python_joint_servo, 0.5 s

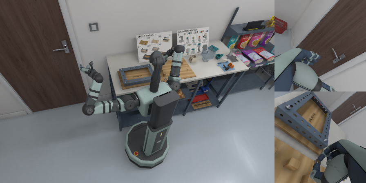R joints 147 21 -43 90 -69 -43 -57, 449 -367 928, -1 1 -100, 45 89 0, 3, tips 15 27 90, 15 49 92, 5 38 53, -8 36 47. L joints 159 83 79 125 85 21 61, 463 396 1182, 93 -38 -5, -34 -88 34, 81, tips 13 10 103, 18 -89 104, 3 -89 105, -11 -90 102. Torso joints 599. Base. Camera -610 530 2081, 55 -32 -77, -46 -89 4
right.servo_j([2.558, 0.368, -0.754, 1.571, -1.202, -0.746, -0.988])
right.gripper.move(0.003)
right.move_thumb(0.015, 0.027, 0.090)
right.move_index(0.015, 0.049, 0.092)
right.move_middle(0.005, 0.038, 0.053)
right.move_ring(-0.008, 0.036, 0.047)
left.servo_j([2.769, 1.442, 1.385, 2.176, 1.480, 0.360, 1.063])
left.gripper.move(0.081)
left.move_thumb(0.013, 0.010, 0.103)
left.move_index(0.018, -0.089, 0.104)
left.move_middle(0.003, -0.089, 0.105)
left.move_ring(-0.011, -0.090, 0.102)
torso.move(0.599)
base.move(0.000, 0.000, 0.000)

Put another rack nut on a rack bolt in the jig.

right.servo_j([2.324, 0.459, -0.166, 1.192, -1.176, -1.177, -1.029])
right.gripper.move(0.000)
right.move_thumb(0.015, 0.033, 0.088)
right.move_index(0.016, 0.043, 0.089)
right.move_middle(0.005, 0.037, 0.053)
right.move_ring(-0.008, 0.035, 0.047)
left.servo_j([2.770, 1.441, 1.386, 2.175, 1.482, 0.358, 1.063])
